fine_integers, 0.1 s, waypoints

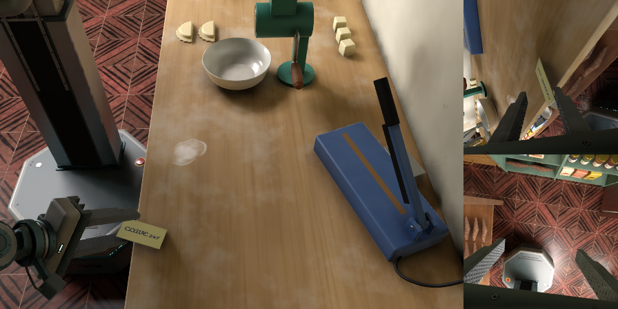R 656 -42 324, 0 0 -100, 0 -100 0, 128. L 573 362 48, -51 55 -66, 46 -48 -75, 49. Camera 985 566 753, -64 0 -77, 2 100 -2
65639,-4231,32430,31408,-5,-41,12800,57307,36242,4800,-21639,-8549,3779,4890

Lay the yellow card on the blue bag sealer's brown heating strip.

65647,-4232,32429,31405,-5,-19,12800,57142,36433,6196,-21615,-8560,3809,4890
